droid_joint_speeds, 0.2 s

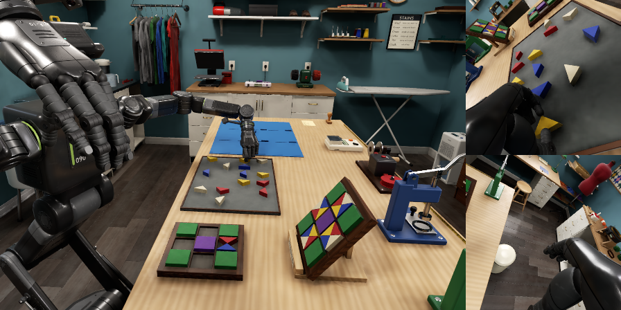R joints 126 45 -76 55 -99 97 -171, 556 -396 418, 0 0 -100, 100 0 0, 96, tips 15 -12 123, 21 106 124, 4 106 125, -13 107 122, -28 104 102. L joints 51 86 -56 70 130 -75 -85, 388 551 16, 3 -4 -100, -50 86 -5, 12, tips 17 -27 106, 18 -63 108, 6 -44 73, -10 -40 64, -21 -39 58. Torso joints 269. Camera 854 -631 540, -38 85 -36, 91 41 2

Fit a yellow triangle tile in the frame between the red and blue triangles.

[0.00, 0.00, 0.00, 0.00, 0.00, 0.00, 0.00, 0.00, 0.000, 0.000, 0.000, 0.000, 0.000, 0.000, 0.000, 0.000, 0.000, 0.000, 0.000, 0.000, 0.000, 0.000, 0.000, 0.01, 0.02, 0.01, 0.02, -0.01, -0.02, 0.03, 0.92, 0.000, -0.008, -0.001, 0.000, 0.007, -0.001, 0.000, 0.000, -0.007, 0.000, 0.000, -0.009, 0.005, 0.000, -0.007, 0.000]
